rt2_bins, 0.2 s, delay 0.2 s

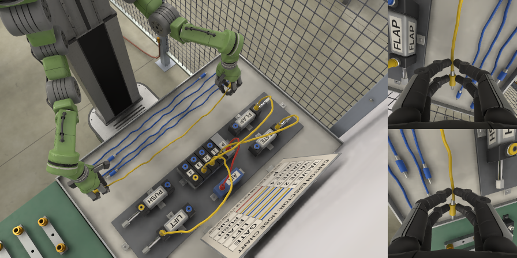R 488 -361 79, 17 8 -98, 97 -22 15, 1, tips 18 -7 148, 18 10 148, -18 12 147, -18 -12 146. L 497 266 75, 13 -2 -99, -96 -25 -12, 2, tips 18 9 148, 18 -9 147, -18 -12 146, -18 13 146. Base. Camera 881 -293 1159, -29 28 -91, 67 74 1

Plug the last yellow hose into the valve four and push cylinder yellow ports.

0 136 128 141 141 109 110 255 128 128 128 128 128 128 128 128 128 128 128 128 138 125 138 121 112 150 255 128 128 128 128 128 128 128 128 128 128 128 128 128 128 128
